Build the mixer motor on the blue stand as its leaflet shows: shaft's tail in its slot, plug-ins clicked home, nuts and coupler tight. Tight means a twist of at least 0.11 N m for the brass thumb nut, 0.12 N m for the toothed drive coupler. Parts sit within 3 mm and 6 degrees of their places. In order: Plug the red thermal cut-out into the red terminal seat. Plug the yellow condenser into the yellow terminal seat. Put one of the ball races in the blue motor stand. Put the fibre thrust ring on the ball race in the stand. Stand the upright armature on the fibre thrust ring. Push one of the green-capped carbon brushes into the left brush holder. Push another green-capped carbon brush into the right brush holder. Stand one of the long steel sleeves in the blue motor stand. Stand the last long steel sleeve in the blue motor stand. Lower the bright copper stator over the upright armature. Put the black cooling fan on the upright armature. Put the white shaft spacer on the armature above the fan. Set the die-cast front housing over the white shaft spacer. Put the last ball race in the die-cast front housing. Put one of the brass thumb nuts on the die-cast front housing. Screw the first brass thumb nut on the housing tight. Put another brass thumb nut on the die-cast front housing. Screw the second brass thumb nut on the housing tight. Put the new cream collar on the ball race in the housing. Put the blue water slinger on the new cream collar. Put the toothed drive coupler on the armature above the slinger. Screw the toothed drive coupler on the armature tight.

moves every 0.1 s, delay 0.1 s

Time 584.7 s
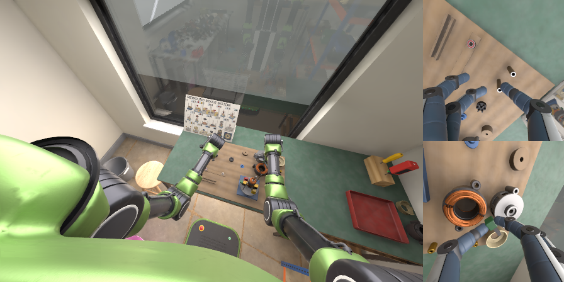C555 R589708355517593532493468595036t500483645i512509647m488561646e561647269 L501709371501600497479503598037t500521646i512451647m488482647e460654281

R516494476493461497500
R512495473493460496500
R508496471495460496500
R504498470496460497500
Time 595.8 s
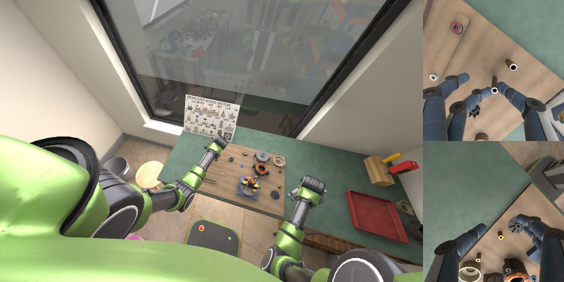C555 R621709304497600498411497454058t500479645i512548647m488561646e554657229 L506720376501600496479504598025t500514646i512451647m488492647e464652288

Lt500490496
hold
hold
hold
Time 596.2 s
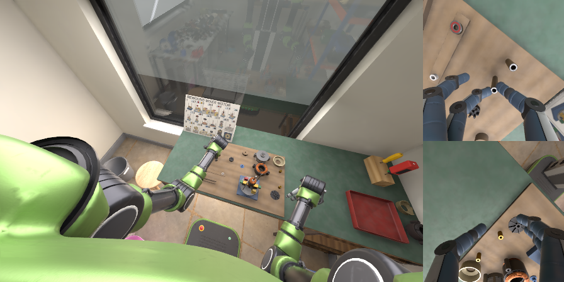C555 R621709304497600498411497454058t500479645i512548647m488561646e554657228 L506720376501600496479504598024t500513645i512451647m488491647e464652288

hold
L500496499
L500492499
L499487499
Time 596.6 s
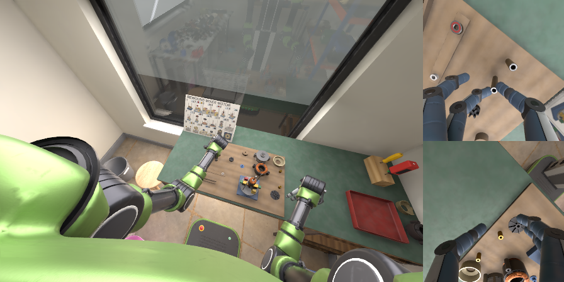C555 R621709304497600498411497454058t500479645i512548647m488561646e554657228 L506719376501600496479504598024t500513645i512451647m488491647e464652288

L500482498
L504475492
L510468483
L516463472
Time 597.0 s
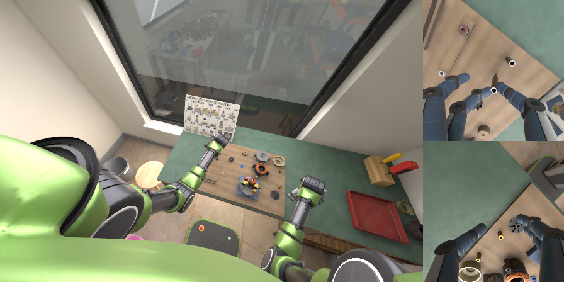C555 R621710304497600498411497454058t500479645i512548647m488561646e554657228 L507713375501600496479504598024t500513645i512451647m488491647e464652287

L521461463
L525461457
L527463454
L528464454
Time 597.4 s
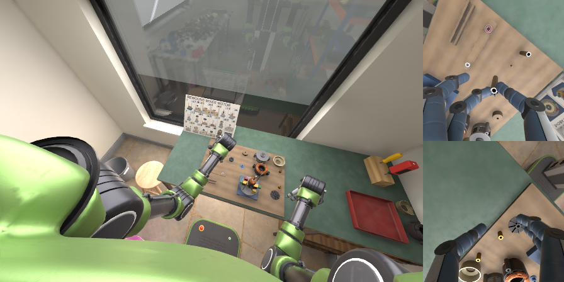C555 R621709304497600498411497454058t500479645i512548647m488561646e554657229 L515700362501600497479503598024t500513645i512451647m488491647e464654281

L528465453
L529466452
L529467452
L529468451
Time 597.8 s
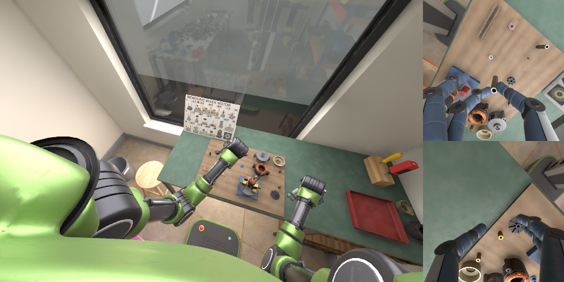C555 R621710304497600498411497454058t500479645i512548647m488561646e554657229 L524688346501600497479503598024t500513645i512451647m488491647e465654276

L530469451
L530470450
L530471450
L528475453
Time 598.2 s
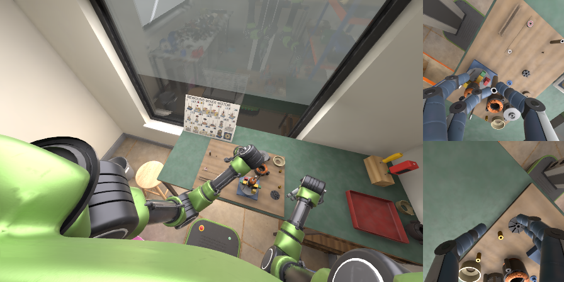C555 R621710304497600498411497454058t500479645i512548647m488561646e554657229 L535677330501600497479503598024t500513645i512451647m488491647e468654274

L526480457
L521488465
L515496474
L508500485
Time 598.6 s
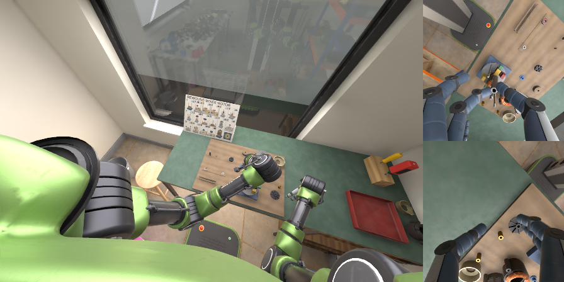C555 R621710304497600498411496454058t500479645i512548647m488561646e554657229 L543671315501600497479503598024t500513645i512451647m488491647e474653272

hold
hold
hold
L498499499
hold
